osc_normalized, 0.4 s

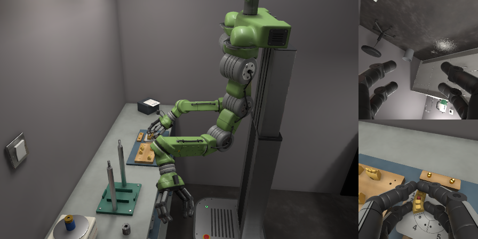R 508 -96 844, 73 27 -62, 35 -94 0, 0, tips 18 -8 146, 18 5 146, -18 14 147, -18 -16 147. L 285 611 956, -30 70 -64, -78 -57 -26, 66, tips 18 41 147, 18 -41 147, -18 -41 147, -18 41 147. Base. Camera 228 1288 1711, 7 -87 -48, -100 -9 1

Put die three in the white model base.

[-0.002, -0.004, -0.036, 0.000, 0.000, 0.000, 0.99, 0.000, 0.000, 0.000, 0.000, 0.000, 0.000, 0.000, 0.000, 0.000, 0.000, 0.000, 0.000, 0.000, 0.000, 0.000, 0.000, 0.000, 0.000, -0.05, 0.000, 0.000, 0.000, 0.000, 0.000, 0.000, 0.000, 0.000, 0.000, 0.000, 0.000, 0.000, 0.000, 0.000, 0.000]
